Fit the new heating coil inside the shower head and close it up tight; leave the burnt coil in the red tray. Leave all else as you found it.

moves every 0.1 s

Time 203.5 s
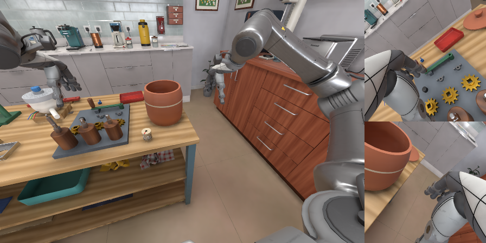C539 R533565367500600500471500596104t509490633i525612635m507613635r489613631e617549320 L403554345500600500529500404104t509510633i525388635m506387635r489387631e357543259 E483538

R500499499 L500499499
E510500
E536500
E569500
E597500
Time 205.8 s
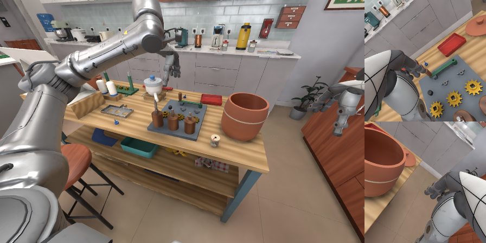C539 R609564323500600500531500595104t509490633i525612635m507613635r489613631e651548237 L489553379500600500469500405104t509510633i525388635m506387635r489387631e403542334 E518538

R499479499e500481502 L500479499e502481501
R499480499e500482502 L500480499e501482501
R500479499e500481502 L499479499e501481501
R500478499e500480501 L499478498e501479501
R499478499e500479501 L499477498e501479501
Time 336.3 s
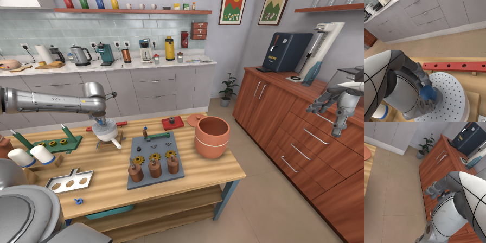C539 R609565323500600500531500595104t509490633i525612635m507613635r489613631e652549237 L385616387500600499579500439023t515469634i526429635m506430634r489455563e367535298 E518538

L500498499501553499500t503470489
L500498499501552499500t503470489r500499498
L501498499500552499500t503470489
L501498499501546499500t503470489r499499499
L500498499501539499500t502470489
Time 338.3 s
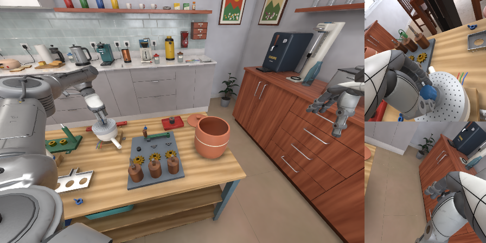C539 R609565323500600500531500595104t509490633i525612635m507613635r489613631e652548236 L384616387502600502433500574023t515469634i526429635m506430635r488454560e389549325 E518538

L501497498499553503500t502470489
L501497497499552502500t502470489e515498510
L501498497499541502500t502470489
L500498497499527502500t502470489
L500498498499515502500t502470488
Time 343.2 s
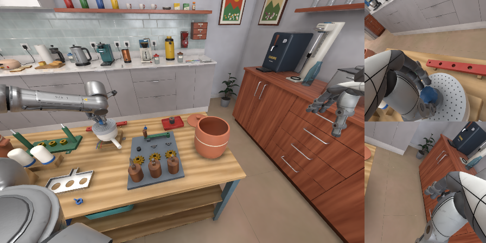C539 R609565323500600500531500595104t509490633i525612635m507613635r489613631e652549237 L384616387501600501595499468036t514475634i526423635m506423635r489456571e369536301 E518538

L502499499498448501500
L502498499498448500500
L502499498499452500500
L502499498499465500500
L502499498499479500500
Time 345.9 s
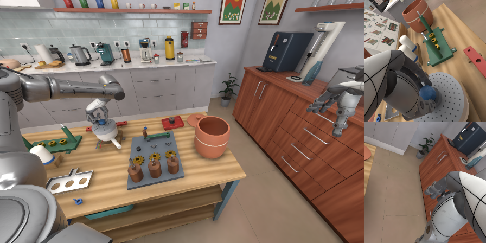C539 R609565323500600500531500595104t509490633i525612635m507613635r489613631e652548236 L384616387500600500595500531024t515469634i525429635m506430634r489456566e380538316 E518538

L499498498500550500500t502472490r500500497
L499498498500552500500t502471489r500499497
L499498499501552499500t502471489m500512495r500499497e475491463
L500498499501553499500t502471489
L500498499501553499500t502471489r500499498
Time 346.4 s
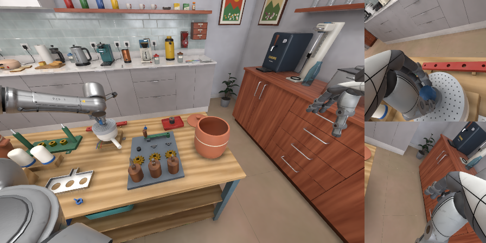C539 R609565323500600500531500595104t509490633i525612635m507613635r489613631e652548237 L385616387500600499580500439023t515469634i525430635m506430634r489455562e367535298 E518538

L499498499501553499500t502471489
L500498499501553499500t502471489r500499499
L500498499501552499500t502471489r500499499
L500498499501546499500t501472489
L500498499501539499500t501472490
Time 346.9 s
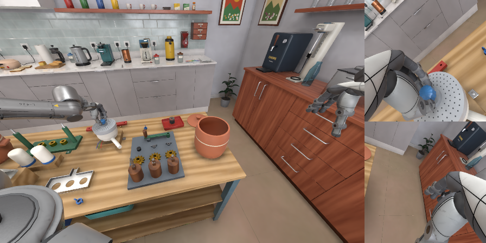C539 R609565323500600500531500595104t509490633i525612635m507613635r489613631e652549237 L385617387500600499501499400023t515469633i526430635m506430634r489454560e361532283 E518538

L499498500500534500500t501472490
L499498500500532500500t501472490
L499498500500531500500t501472489
L500498500500531499500t501472489
L500498500500532500500t501472489
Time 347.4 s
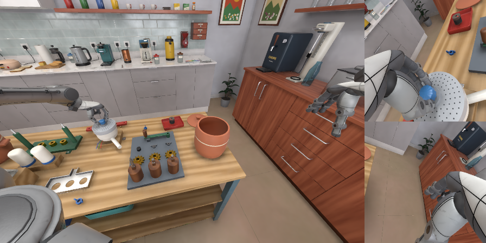C539 R609565323500600500531500595104t509490633i525612635m507613635r489613631e652549237 L384617387500600500445500417023t515469633i526429635m506430634r489454560e362532286 E518538

L500498500500537500500t501472490
L500498500500542500500t500472490
L501498500499547499500t500472490
L501497500499551499500t500472490
L501497500499552500500t500472490e532522553
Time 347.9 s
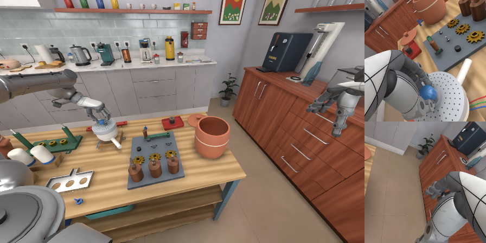C539 R609565323500600500531500595104t509490633i525612635m507613635r489613631e652549237 L384617387500600501401501486023t515469633i526429635m506429635r489454560e370539303 E518538

L501498500499552500500t500472490
L502497500499553501500t500473490
L502498499499553501500t500473490
L502498499499553501500t500473490e547516541
L502497498499552501500t499473490
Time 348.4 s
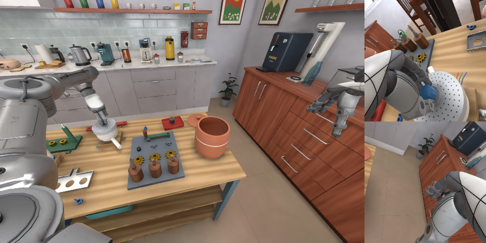C539 R609565323500600500531500595104t509490633i525612635m507613635r489613631e652549236 L384617387501600501433500574023t516468633i526429635m506429635r489454560e389550325 E518538

L502497498499552502500t499473490e528504519
L501497498499552502500t499473490
L501497498499542502500t499473490
L501498498500528501500t499473490
L501498497500514501500t499473490e502497502
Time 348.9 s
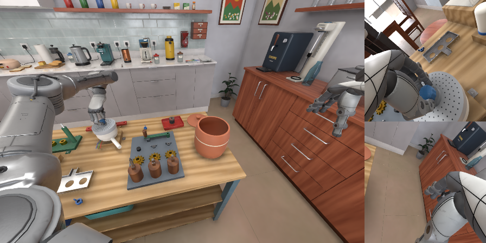C539 R609565323500600500531500595104t509490633i525612635m507613635r489613631e652548236 L384617387501600500499500600023t515469633i526429635m506429635r489454560e393549328 E518538

L501498497500505501500t499473490m501513495
L501498498t499472490
Lt499472490
Lt498476492i498512497m500511496
L501498498500499501500t499490498i499505499m500505499
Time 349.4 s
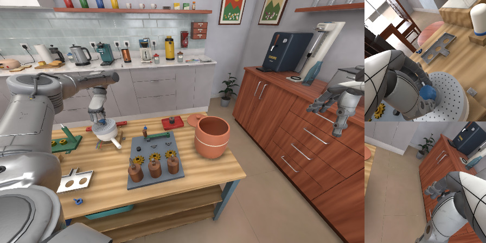C539 R609565323500600500531500595104t509490633i525612635m507613635r489613631e652548236 L384616387500600500501500600024t515469634i526429635m507429635r489454560e394548328 E518538

L500498498500498501500t500500499i500499500m499500500
L500498498500498500500t500500499m500499500
L500498498500498500500t500500499i500499500
L501498498500495500500t500499500i500499500m500499500
L501498498500491500500t500501500i500498500m500498500
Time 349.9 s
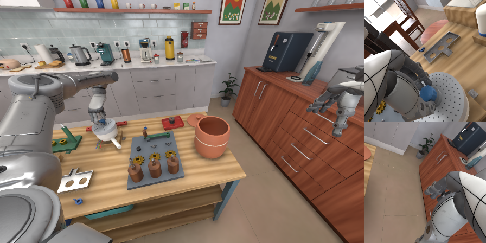C539 R609565323500600500531500595104t509490633i525612635m507613635r489613631e652548236 L384616387500600500494500600028t515472633i526427635m506427635r489454560e394548329 E518538

L500499498500476500500t500503500i500496500m500496499
L500499498500458500500i500497500m500497500
L500500498500448500500i500499500m500499500r500500501e497505497
L500499498501445500500t500501500m500500501r500502505
L500498498501445500500i499500500r500501506e469489476
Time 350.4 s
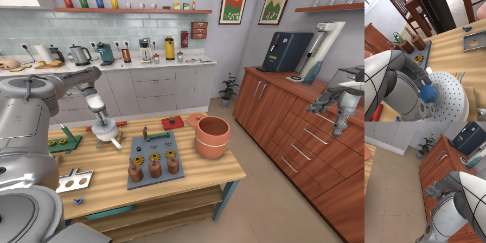C539 R609565323500600500531500595104t509490633i525612635m507613635r489613631e652548236 L384617387499600500422499563034t515474633i526425635m506424635r489455563e390549326 E518538

L500497497501445499500t500501501m500499500r500501506
L501497498501445499500r500501506
L501498498501445499500e464476455
L501498498501445499500i500499500r500501504
L500498498501445499500
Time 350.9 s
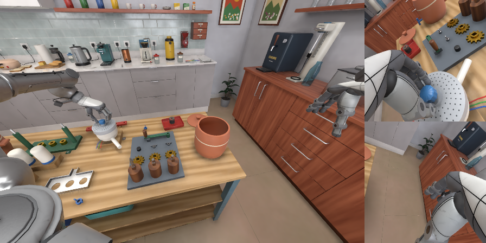C539 R609565323500600500531500595104t509490633i525612635m507613635r489613631e652548236 L384617387499600498406498467036t514475634i525424635m506424635r489456571e371538304 E518538

L500498497502450499500
L501498497502457500500
L501499498501461500500
L502499499502464500500
L502499499502468500500
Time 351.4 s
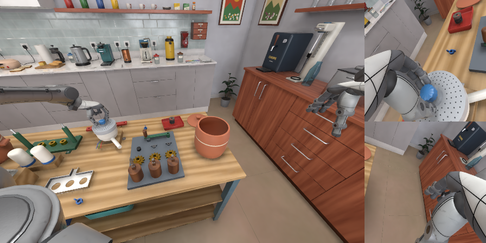C539 R609565323500600500531500595104t509490633i525612635m507613635r489613631e652549237 L384617387500600498455499411036t514475634i525423635m506424635r489456571e362532286 E518538

L503498498502470500500
L503499498501469500500
L503499498501468500500
L502499499501466501500
L501499499501462501500
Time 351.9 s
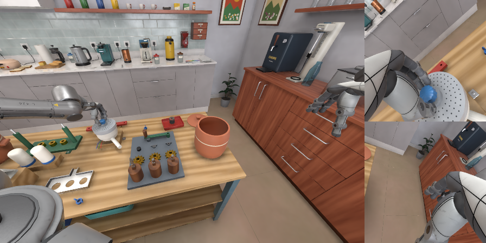C539 R609565323500600500531500595104t509490633i525612635m507613635r489613631e652549237 L384616387500600499514499401036t514475634i525423635m506424635r489456571e361532283 E518538

L501499499501454500500
L501499500501448500500e512503529
L501499500500446500500
L502498500500446501500
L501499498499445501500
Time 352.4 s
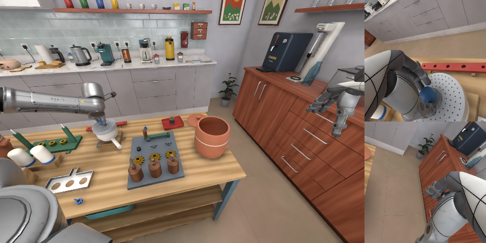C539 R609565323500600500531500595104t509490633i525612635m507613635r489613631e652548237 L384617387501600501590500456036t514475634i525423635m506424635r489456571e367534297 E518538

L501499498499445501500
L502499498499445501500
L502499498498450500500
L502499498498464500500e524505528
L502499498499479500500
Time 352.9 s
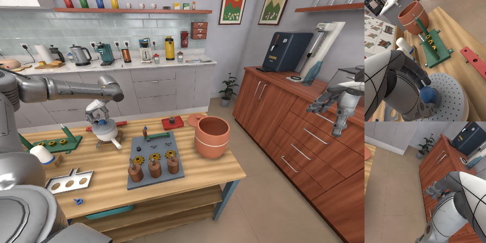C539 R609565323500600500531500595104t509490633i525612635m507613635r489613631e652548236 L384617387500600501593500537036t514475634i525423635m506424635r489456571e379538315 E518538

L501498498499491500500
hold
hold
hold
L501499499500501500500t501497500i500501500m500502500
L500499500500502500500t501493500i500505500m500506500
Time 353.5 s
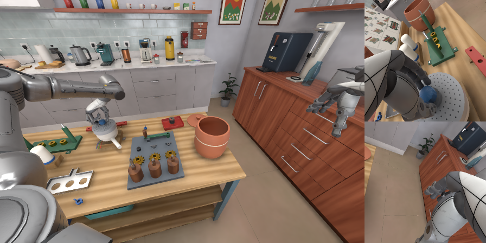C539 R609565323500600500531500595104t509490633i525612635m507613635r489613631e652548236 L384616387500600500591500541035t514475634i525424635m506424635r489456571e381538317 E518538

L500499500500502500500t501495500i500508500m500509500
L500499500500502500500t501495500i500509500m500505500
L500499500500503500500t500501500i500504501m500499500
L500499500501503500500t501490497i500502499m500505498r500500499
L500499500501505500500t503471490i498510496m500514494r500500497
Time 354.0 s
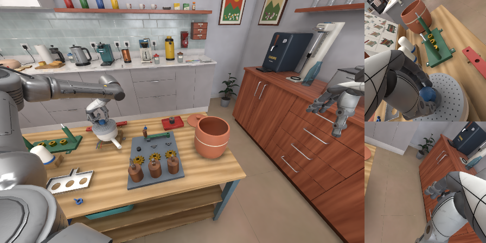C539 R609565323500600500531500595104t509490633i525612635m507613635r489613631e652549237 L384616388500600500593500536027t515472634i526430636m506428636r489456571e381538316 E518538

L500499500500511500500t505457480i497518492m499522490
L500499500500527500500t504463485i498516494m500519491r500500497
L500498500500542500500t505460482i498518493m500521490r500500497
L500498499501550500500t504465486i498515495m501519492r500500497
L501498499501552499500t504460482i497517494m499521491r500500497
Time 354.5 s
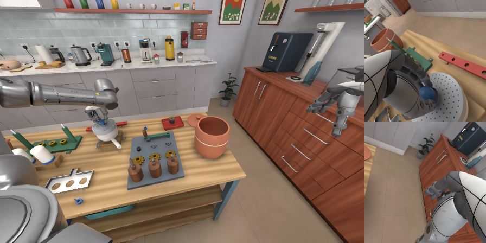C539 R609565323500600500531500595104t509490633i525612635m507613635r489613631e652549237 L385617388500600499598500481022t515469634i526432634m507429635r489456566e372537306 E518538

L501498499501552499500t505456478i497518493m499523489r500500497
L501498499501552500500t506454476i497520492m499524488r500499497
L501498499501552500500t506454476r500499497
L502498499501552499500t506454476
L502498499501549499500t506454476r500499498
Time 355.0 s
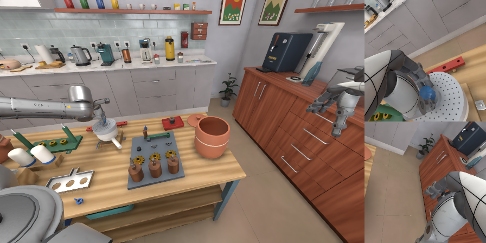C539 R609565323500600500531500595104t509490633i525612635m507613635r489613631e652549237 L385617387499600499540499409022t515469634i527433634m509429635r489455562e362533287 E518538

L502498498501545499500t506454476
L502498498500540499500t506455477i496518493r500499499
L501498499500535499500t506456478r499499499
L501497498501531499500t506456478
L501498498500530500500t506456478m496524489
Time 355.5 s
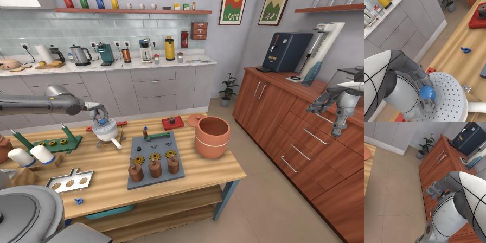C539 R609565323500600500531500595104t509490633i525612635m507613635r489613631e652549237 L385617387500600500470500405022t515469634i527432634m510429635r489454560e361532283 E518538

L501498498500531500500t506457479i496518493
L501498498500532500500t506457479m496523489
L501498498499534500500t506458479
L501497498499541500500t506458479
L500497499499548500500t506457479e519515542
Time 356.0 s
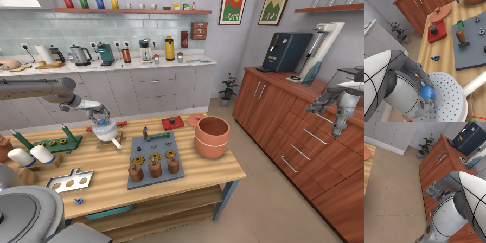C539 R609565323500600500531500595104t509490633i525612635m507613635r489613631e652549237 L385617386499600500419499441021t515468634i526432635m505429635r488454560e365535293 E518538

L500497499499552499500t507456478i496519492m501523489
L500497499499553500500t507456478m501524489
L500497499499553500500t506456478i496520492e536524550
L500497499499552501500t506456478
L500497499499552501500t506457478m498525488
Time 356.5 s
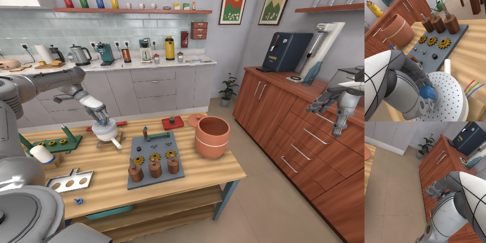C539 R609565323500600500531500595104t509490633i525612635m507613635r489613631e652548236 L384617386501600501405500532022t516468634i526431635m508429635r488454560e379545316 E518538

L500497499499550501500t506457479i497520492e545517543
L500497499498543501500t506458479m497524488
L500497498498535502500t506458479
L500497498499531502500t506459480i496519493e520502512
L501496498500530502500t506457479i496520492
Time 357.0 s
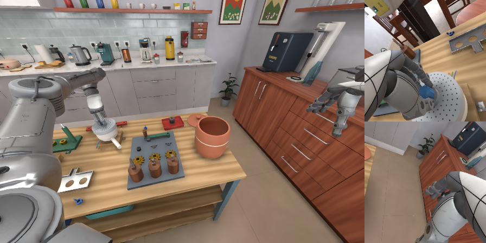C539 R609565323500600500531500595104t509490633i525612635m507613635r489613631e652548236 L384617387502600501451500587020t516467633i526432634m502429635r488454560e394550329 E518538

L502496498500530502500t506458478i496520492m503524488
L502496498500530502500t506458478
L502496498499526502500t505458478i497521491m505524488
L503496498499521501500t505458478m507524488
L503496497500513501500t505459479
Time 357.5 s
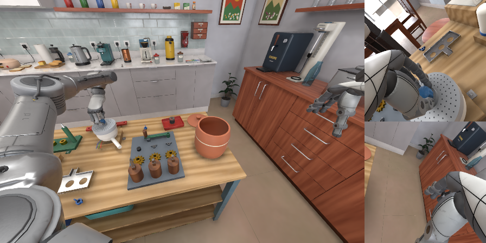C539 R609565322500600500531500595104t509490633i525612635m507613635r489613631e652548236 L383617387501600500496500600019t516466633i524433634m502428635r488454560e395549329 E518538

Lt504459479i498520492
Lt504459479m504526487
Lt504459479
Lt502467486i498514495m503522490
Lt500488497i499505499m500508498
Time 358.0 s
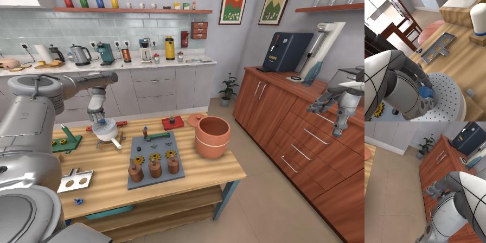C539 R609565322500600500531500595104t509490633i525612635m507613635r489613631e652548236 L383617387501600500499500600020t516466633i525433634m504428635r488454560e394549328 E518538

L503495497t500500499i499500500m499500500
Lt500500499i500499500m499500500
L503495498t500500499m499500499
L502494498t500499500i500500499m499500499
L501493497t500501500i499499499m499497499
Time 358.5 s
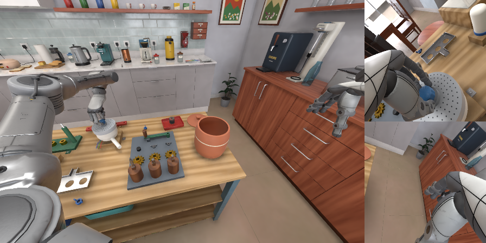C539 R609565323500600500531500595104t509490633i525612635m507613635r489613631e652548236 L384616387501600500501500600026t515470633i526429635m501427635r488454560e394548329 E518538

L500485497t499507500i499494500m501492500r500501503e506491504
L500477497t498512500i499488500m503489500r500501506e508483504
L500475498500497501500t498513501i500484501m503488501r501501506e510483504
L500478498500494501500t498511501i501486501m504489501r501501506e513484505
L500483498500492501500i501493500m503493500r501501505e513488507
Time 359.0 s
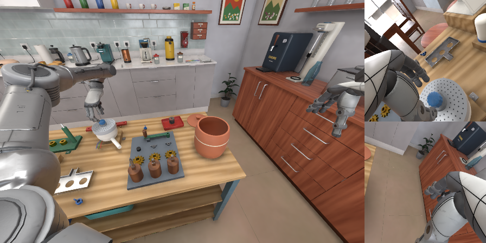C539 R609565323500600500531500595104t509490633i525612635m507613635r489613631e652548236 L384607387500600500496500600055t513484634i525413635m504413636r489455567e396540329 E518538

L500487498500490500500i501499500m502498500r500501504e512493507
L500489498499489500500i500501500r500501503e514498508
L500490498499488500500e515499508
L501489498500486500500m500501500e518495509
L501488497500483500500e522495511
